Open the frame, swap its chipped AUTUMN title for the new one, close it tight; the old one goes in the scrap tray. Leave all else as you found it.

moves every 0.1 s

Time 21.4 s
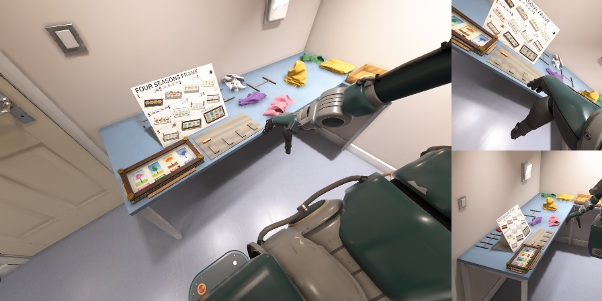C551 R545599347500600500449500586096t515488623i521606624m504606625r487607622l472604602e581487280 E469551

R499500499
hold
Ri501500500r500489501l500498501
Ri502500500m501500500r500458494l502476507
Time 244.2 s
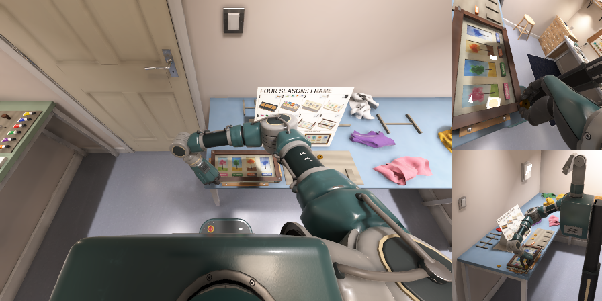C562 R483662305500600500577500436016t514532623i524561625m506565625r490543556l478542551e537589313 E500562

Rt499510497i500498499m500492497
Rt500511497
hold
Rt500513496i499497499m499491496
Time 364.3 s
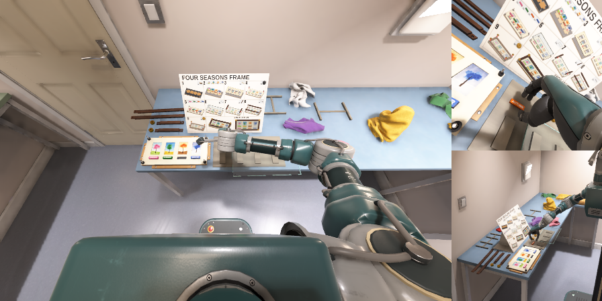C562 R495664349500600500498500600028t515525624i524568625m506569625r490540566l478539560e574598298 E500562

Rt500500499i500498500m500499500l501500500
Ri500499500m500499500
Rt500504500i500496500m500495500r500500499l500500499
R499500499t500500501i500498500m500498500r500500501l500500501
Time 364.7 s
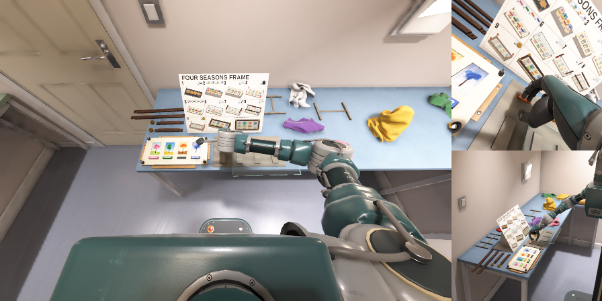C562 R495664350500600500498500600024t515527624i524566625m506567625r490540565l479539559e573599298 E500562

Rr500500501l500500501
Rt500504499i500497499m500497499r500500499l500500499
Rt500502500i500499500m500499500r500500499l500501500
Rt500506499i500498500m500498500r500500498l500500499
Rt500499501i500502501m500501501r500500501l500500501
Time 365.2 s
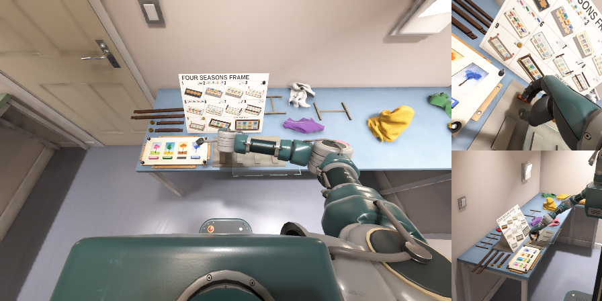C562 R495665350500600500498500600019t515530624i524564625m506565625r490540565l478539559e573599298 E500562

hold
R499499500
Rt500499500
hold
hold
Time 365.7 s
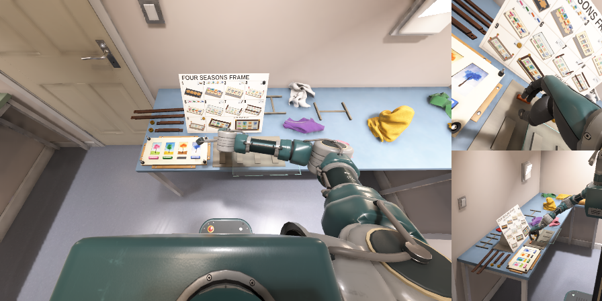C562 R495664350500600500498500600023t515528624i524566626m506566626r490540566l478539560e573599298 E500562

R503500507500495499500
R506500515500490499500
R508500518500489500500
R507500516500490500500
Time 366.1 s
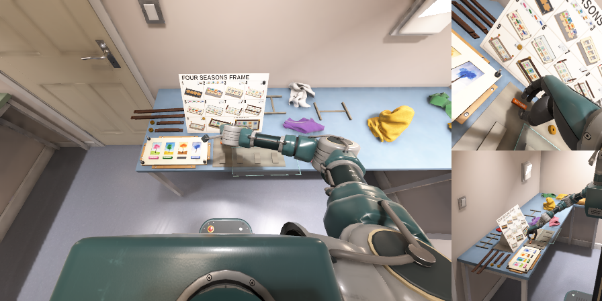C562 R498665356500600500485500599023t515528624i524566626m506566626r490540566l478539560e576596299 E500562

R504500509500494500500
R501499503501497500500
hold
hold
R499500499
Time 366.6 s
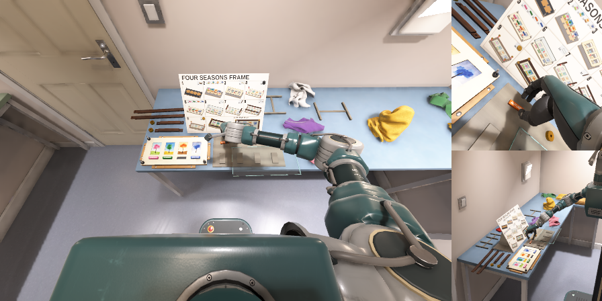C562 R499665358500600500480500598023t515528624i524566626m506566626r490540566l478539560e577594299 E500562

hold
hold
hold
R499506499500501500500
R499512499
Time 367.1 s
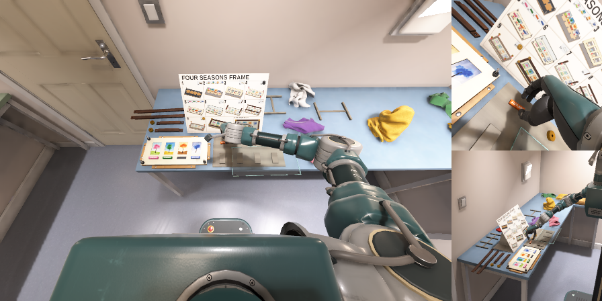C562 R499666358500600500481500598023t515528624i524566626m506566626r490540566l478539560e576595299 E500562

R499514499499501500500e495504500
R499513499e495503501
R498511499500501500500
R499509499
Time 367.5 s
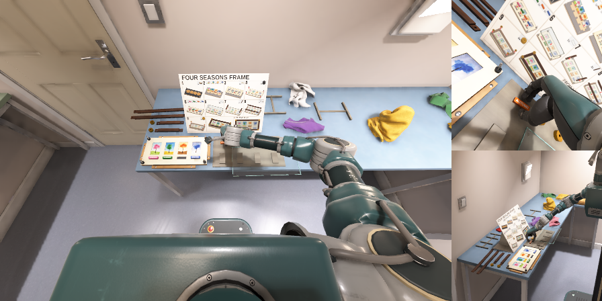C562 R498672358500600499483501598023t515528624i524566626m506566626r490540566l478539560e574597299 E500562

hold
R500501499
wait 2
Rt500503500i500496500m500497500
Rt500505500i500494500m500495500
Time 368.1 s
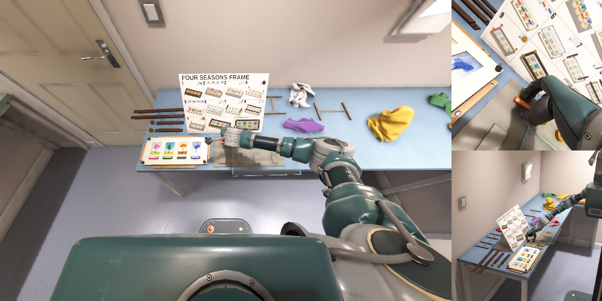C562 R499673358500600499483501598022t515528624i524565626m506565626r490540566l478539560e574597299 E500562

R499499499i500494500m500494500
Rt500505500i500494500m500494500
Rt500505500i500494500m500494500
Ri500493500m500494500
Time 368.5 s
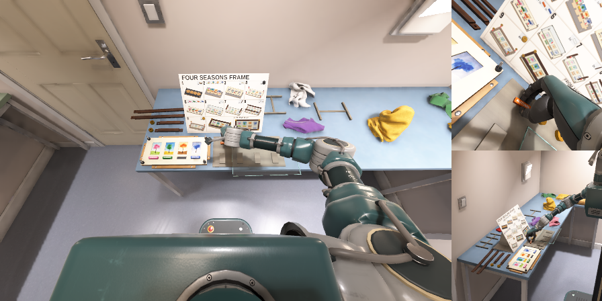C562 R499673358500600499483501598010t515533625i524558626m506558626r490540566l478539560e574597299 E500562

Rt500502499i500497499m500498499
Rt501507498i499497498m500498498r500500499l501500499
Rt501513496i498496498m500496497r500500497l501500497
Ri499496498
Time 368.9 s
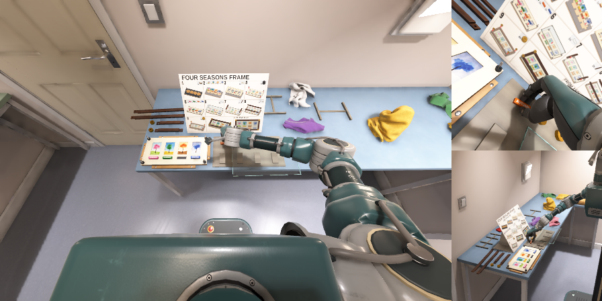C562 R499673358500600499483501598008t515534625i524557626m506557625r490540565l479539559e574597299 E500562

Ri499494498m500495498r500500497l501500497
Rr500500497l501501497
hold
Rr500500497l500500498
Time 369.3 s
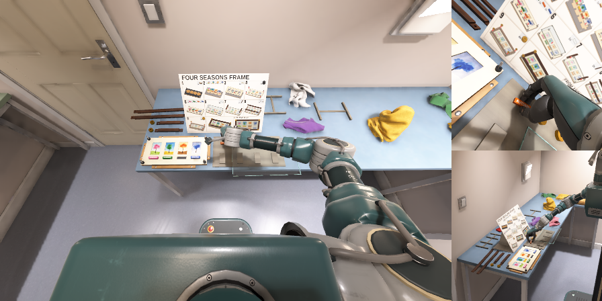C562 R499673358500600499483501598007t515534624i524557626m507557626r490540561l479540555e574597299 E500562

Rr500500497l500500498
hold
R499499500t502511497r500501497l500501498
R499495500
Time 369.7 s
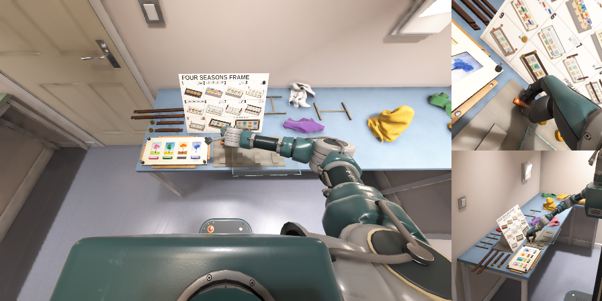C562 R499672358500600499483501598008t515534625i524557626m507557626r490541558l479540552e574597299 E500562

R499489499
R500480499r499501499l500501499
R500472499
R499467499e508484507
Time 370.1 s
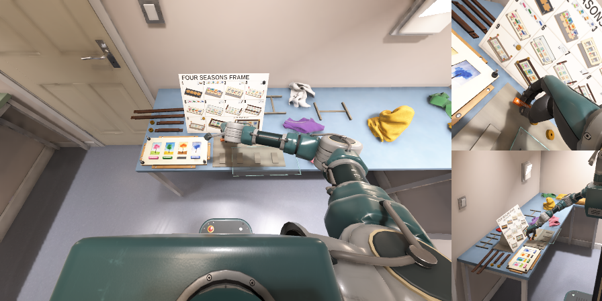C562 R499663358500600500483500598007t515534625i524557626m507557625r490542556l478541551e576595299 E500562

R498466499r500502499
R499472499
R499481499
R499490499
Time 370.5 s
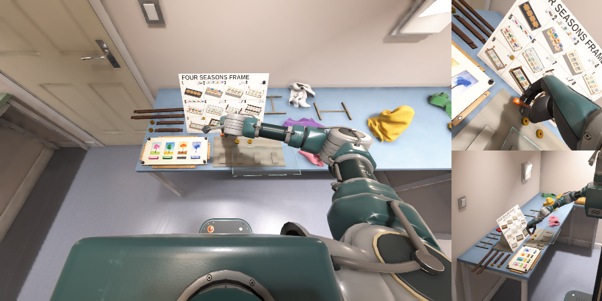C562 R498652358500600500483500598007t515534625i524557626m507557625r490543556l478541551e579589302 E500562

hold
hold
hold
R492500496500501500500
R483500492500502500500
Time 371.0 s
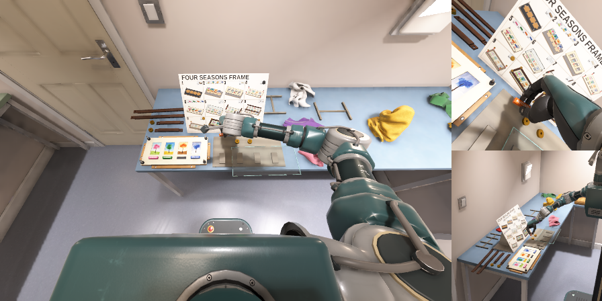C562 R496652357500600499484501599007t515534625i524557626m507557625r490543556l478541551e578589302 E500562

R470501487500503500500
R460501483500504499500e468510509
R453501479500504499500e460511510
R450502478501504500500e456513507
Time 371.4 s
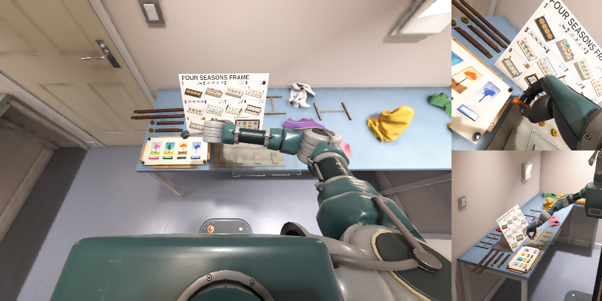C562 R479653350500600499489501599007t515534625i524557626m507557625r490543556l478541551e565594305 E500562

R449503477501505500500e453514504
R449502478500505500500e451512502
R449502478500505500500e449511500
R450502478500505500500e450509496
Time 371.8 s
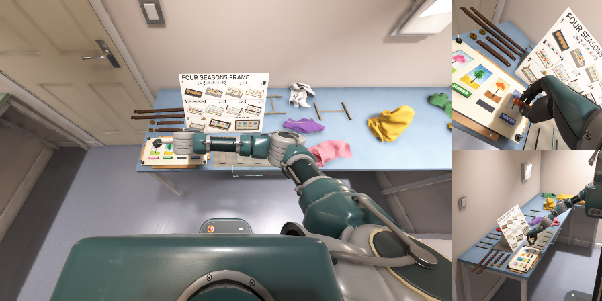C562 R457654340500600500497500600007t515534625i524557626m507557625r490543556l478541551e544599306 E500562

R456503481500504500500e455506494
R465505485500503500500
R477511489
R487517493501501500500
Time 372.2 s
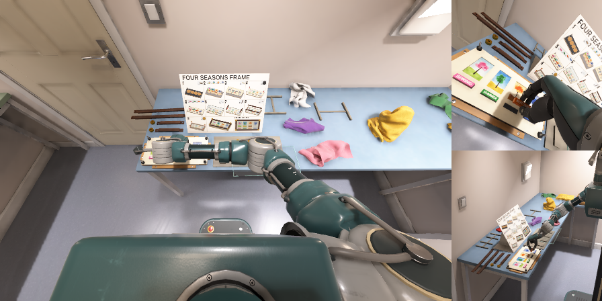C562 R444658335501600499501501600007t515534625i524557626m507557625r490543556l478541551e528602303 E500562

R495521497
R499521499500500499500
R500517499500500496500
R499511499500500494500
